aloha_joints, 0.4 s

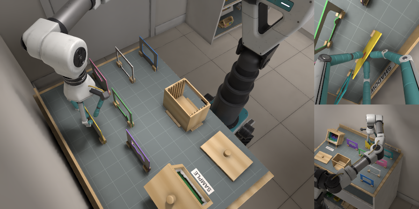R joints 99 31 -95 56 -85 91 -146, 694 -199 959, 0 0 -100, 99 -16 0, 17, tips 0 -15 200, 13 8 200, -13 8 200. Torso joints 324. Base. Camera 839 218 1656, -40 -36 -84, -71 70 4
[1.728, 0.547, -1.658, 0.979, -1.485, 1.588, -2.556, 0.10, 0.000, -0.015, 0.200, 0.013, 0.008, 0.200, -0.013, 0.008, 0.200, 0.324, 0.000, 0.000, 0.000]

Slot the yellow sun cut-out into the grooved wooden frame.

[1.728, 0.551, -1.657, 0.979, -1.485, 1.588, -2.560, 0.03, 0.000, -0.009, 0.200, 0.009, 0.005, 0.200, -0.009, 0.005, 0.200, 0.324, 0.000, 0.000, 0.000]
